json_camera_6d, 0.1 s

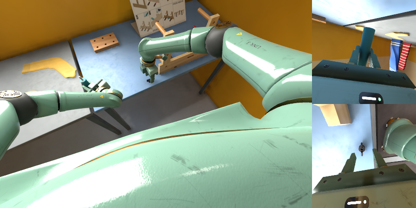R -38 -159 702, -1 41 91, 52 78 -34, 50. L -363 -100 623, -82 -37 45, -54 77 -34, 26. Base. Camera 634, 0 -39 -92
{"right": {"position": [-0.038, -0.159, 0.702], "rotation": [0.853, -0.474, 0.220, 0.523, 0.781, -0.342], "gripper": 0.050}, "left": {"position": [-0.363, -0.100, 0.623], "rotation": [0.217, 0.517, 0.828, -0.536, 0.772, -0.342], "gripper": 0.026}, "base": [0.000, 0.000, 0.000]}

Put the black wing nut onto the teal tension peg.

{"right": {"position": [-0.037, -0.161, 0.703], "rotation": [0.853, -0.474, 0.220, 0.522, 0.781, -0.342], "gripper": 0.050}, "left": {"position": [-0.363, -0.100, 0.623], "rotation": [0.218, 0.516, 0.828, -0.536, 0.773, -0.341], "gripper": 0.017}, "base": [0.000, 0.000, 0.000]}
